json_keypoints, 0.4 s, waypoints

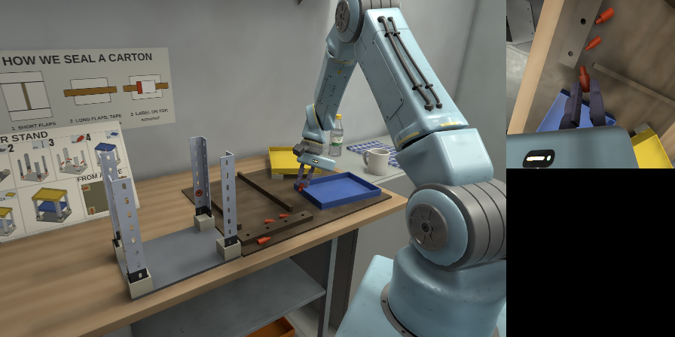R 437 -276 100, 8 41 -91, 96 22 18, 12. Base. Camera 90 480 480, 52 -77 -38, -83 -56 -1
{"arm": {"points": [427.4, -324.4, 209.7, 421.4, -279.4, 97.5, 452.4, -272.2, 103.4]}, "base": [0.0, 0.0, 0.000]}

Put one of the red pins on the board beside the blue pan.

{"arm": {"points": [458.7, -304.3, 239.1, 440.3, -266.7, 126.2, 455.5, -254.2, 129.7]}, "base": [-0.1, 0.0, 0.000]}
